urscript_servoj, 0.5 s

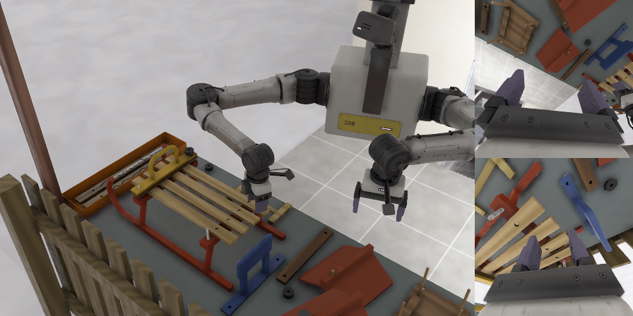R joints 94 59 -98 116 -90 85 107, 463 -288 242, 0 0 -100, 77 64 0, 49. L joints 110 16 -94 69 108 -98 54, 599 63 436, 0 0 -100, 0 -100 0, 94. Torso joints 332. Base. Camera 1547 21 1298, -75 -26 -62, -31 95 -2
servoj([1.6392, 1.0358, -1.7023, 2.0262, -1.5767, 1.4897, 1.8661]) # right
rq_move(121) # right
servoj([1.9234, 0.2748, -1.6478, 1.2119, 1.8822, -1.7073, 0.9461]) # left
rq_move(0) # left
set_torso([0.332])
set_base([0.000, 0.000, 0.0000])

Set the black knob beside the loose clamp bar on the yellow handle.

servoj([1.5645, 0.7074, -1.6888, 1.7362, -1.6032, 1.4474, 1.4152]) # right
servoj([1.9229, 0.2759, -1.6478, 1.2137, 1.8823, -1.7067, 0.9468]) # left
set_base([0.000, 0.000, -0.0001])
